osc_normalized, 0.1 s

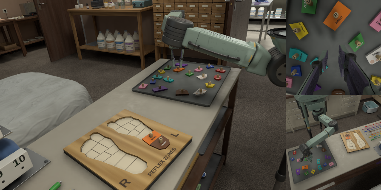R 687 -301 79, -1 0 -100, -94 -33 0, 24. Base. Camera 313 778 503, 43 -77 -47, -89 -46 -7

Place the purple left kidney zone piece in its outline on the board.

[0.034, -0.164, 0.005, 0.007, -0.002, -0.047, 0.60, 0.000, 0.000, 0.000]
